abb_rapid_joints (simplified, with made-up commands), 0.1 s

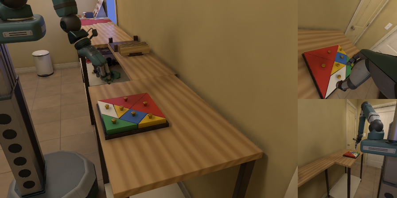R joints 52 37 130 -22 18, 362 -352 173, 15 12 -98, 39 -92 -6, 42, tips 15 8 124, 15 85 126, 6 44 75. Torso joints 848. Base. Camera 255 -1203 532, 30 82 -48, 94 -34 -1
MoveAbsJ [52.4,37.3,129.8,-22.2,18.5], v10, fine, tool0;
g_MoveTo 41.9;
Set_thumb [15.2,7.7,124.3];
Set_index [15.2,85.2,125.7];
Set_middle [6.5,44.0,74.5];
Set_torso [847.5];
Set_base [0.0,0.0,0.0];

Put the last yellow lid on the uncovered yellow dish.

Stop;
